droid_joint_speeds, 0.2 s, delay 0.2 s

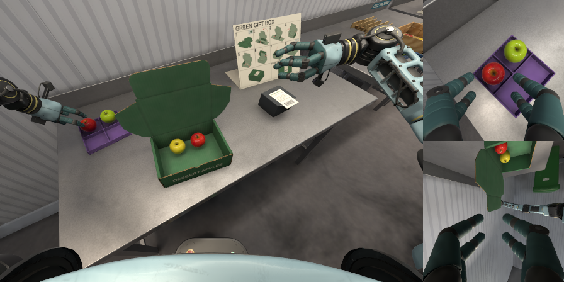R joints 73 53 -58 70 -31 81 16, 550 -190 330, 0 98 -21, -100 0 1, 30, tips 19 -24 131, 19 23 131, -19 23 131, -19 -23 131. L joints 106 73 -122 68 -70 51 -111, 561 544 103, 43 -7 -90, -16 -99 0, 63, tips 19 39 131, 19 -40 131, -19 -40 131, -19 40 131. Torso joints 670. Base. Head 0 54. Camera 127 1 561, 58 0 -81, 0 -100 0

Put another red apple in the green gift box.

[0.00, -0.01, 0.00, -0.02, 0.00, 0.01, 0.00, 0.72, 0.000, 0.000, 0.000, 0.000, 0.000, 0.000, 0.000, 0.000, 0.000, 0.000, 0.000, 0.000, -0.61, -0.44, 0.10, -0.57, 0.46, -0.33, -0.31, 0.48, 0.000, -0.016, 0.000, 0.000, 0.020, 0.000, 0.000, 0.018, 0.000, 0.000, -0.020, 0.000, 0.000, 0.000, 0.000, 0.00, 0.00, 0.00]
